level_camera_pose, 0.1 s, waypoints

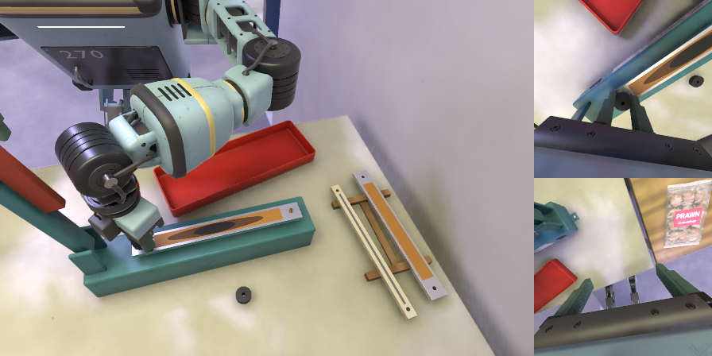R -457 394 374, 0 100 0, -100 0 -8, 110. L -194 532 268, 1 100 0, 84 -1 -55, 26. Base. Camera 636, 3 79 61, 100 -4 0
R386599344500600500400500492110 L451633317501600500584499445026 B500500500

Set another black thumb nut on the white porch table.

R386598344 L451633317501600500600499493000
